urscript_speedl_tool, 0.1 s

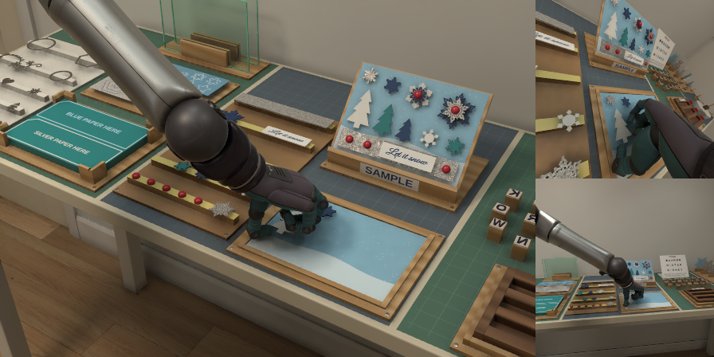R 17 646 773, 3 100 1, 96 -3 27, 26, tips 16 19 107, 16 75 108, 7 43 74, -10 41 65, -22 40 59. Base. Camera 644, -1 58 81, 100 2 0

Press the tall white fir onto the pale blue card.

speedl(in_tool([0.052, -0.078, -0.017, 0.21, -0.05, 0.00]), a=5)
rq_move(185)
set_thumb([0.000, 0.000, 0.000])
set_index([0.000, 0.000, 0.000])
set_middle([0.000, 0.000, 0.000])
set_ring([0.000, 0.000, 0.000])
set_little([0.000, 0.000, 0.000])
set_base([0.000, 0.000, 0.00])
